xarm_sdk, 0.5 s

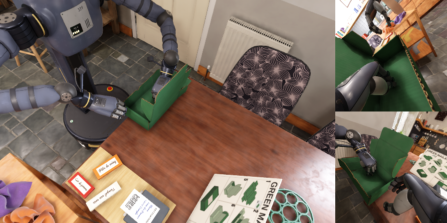R 447 -153 878, 2 35 -94, 89 43 18, 36, tips 15 20 125, 21 72 125, 4 72 125, -12 73 122, -27 75 109. L 507 47 766, 11 -18 -98, -18 96 -19, 0, tips 12 -51 121, 21 -44 123, 4 -52 125, -13 -51 121, -28 -53 109. Base. Camera 865 -444 1612, -28 47 -84, 81 59 6
right.set_servo_cartesian([447.4, -152.6, 877.7, 169.4, -17.5, 119.2])
right.set_gripper_position(322)
right.move_thumb(15.0, 20.3, 124.6)
right.move_index(21.2, 71.5, 125.3)
right.move_middle(4.3, 71.9, 125.5)
right.move_ring(-12.1, 73.4, 122.0)
right.move_little(-27.5, 75.4, 109.4)
left.set_servo_cartesian([507.3, 46.7, 765.7, -168.8, 4.4, -168.3])
left.set_gripper_position(0)
left.move_thumb(12.4, -50.6, 120.9)
left.move_index(20.8, -43.7, 122.7)
left.move_middle(3.8, -51.7, 125.0)
left.move_ring(-12.6, -50.9, 121.4)
left.move_little(-27.7, -52.9, 109.5)
base.move(0.0, 0.0, 0.0)

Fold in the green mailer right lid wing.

right.set_servo_cartesian([447.4, -64.5, 859.4, 169.0, 0.4, 144.3])
right.set_gripper_position(111)
right.move_thumb(15.1, 31.6, 124.7)
right.move_index(21.2, 58.5, 125.4)
right.move_middle(4.3, 58.8, 125.5)
right.move_ring(-12.1, 58.8, 122.0)
right.move_little(-27.7, 61.8, 109.5)
left.set_servo_cartesian([506.5, 50.0, 743.6, -170.0, 3.8, -168.5])
left.move_thumb(18.9, -73.2, 107.5)
left.move_index(19.5, -32.6, 116.7)
left.move_middle(4.9, -41.3, 120.3)
left.move_ring(-12.6, -51.3, 121.5)
